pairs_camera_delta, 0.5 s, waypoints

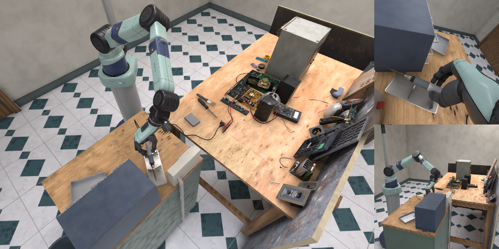R -159 112 828, 10 76 64, -95 26 -16, 15, tips 15 32 124, 23 62 126, 5 62 125, -10 43 55, -22 42 51. Camera 827, 0 -59 -81

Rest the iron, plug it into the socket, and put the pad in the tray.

position x=+4 y=+19 z=+7 rotation rx=+0.2 ry=+0.4 rz=+0.2 grip=-15 thumb thumb_x=+2 thumb_y=+14 thumb_z=-4 index index_x=-1 index_y=-8 index_z=-2 middle middle_x=+0 middle_y=-7 middle_z=-3 ring ring_x=+0 ring_y=+0 ring_z=+0 little little_x=+0 little_y=+0 little_z=+0
